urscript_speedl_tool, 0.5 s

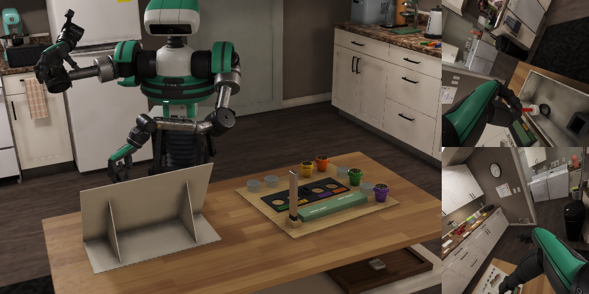R -539 442 1703, 42 53 -74, -88 2 -48, 96, tips 15 -12 123, 21 106 124, 4 106 125, -13 107 122, -28 104 102. L -378 838 1690, 5 94 -34, 100 -4 3, 0, tips 14 -39 124, 23 -50 124, 6 -57 126, -10 -43 56, -22 -42 51. Base. Camera 983, -2 39 92, 100 4 0

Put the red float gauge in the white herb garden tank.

speedl(in_tool([0.000, 0.000, 0.000, 0.00, 0.00, 0.00]), a=5) # right
rq_move(0) # right
set_thumb([0.000, 0.000, 0.000]) # right
set_index([0.000, 0.000, 0.000]) # right
set_middle([0.000, 0.000, 0.000]) # right
set_ring([0.000, 0.000, 0.000]) # right
set_little([0.000, 0.000, 0.000]) # right
speedl(in_tool([0.028, -0.003, 0.077, 0.00, 0.00, -0.02]), a=5) # left
rq_move(255) # left
set_thumb([0.003, 0.001, 0.000]) # left
set_index([0.000, 0.000, 0.000]) # left
set_middle([0.000, 0.000, 0.000]) # left
set_ring([0.000, 0.000, 0.000]) # left
set_little([0.000, 0.000, 0.000]) # left
set_base([0.000, 0.000, 0.000])
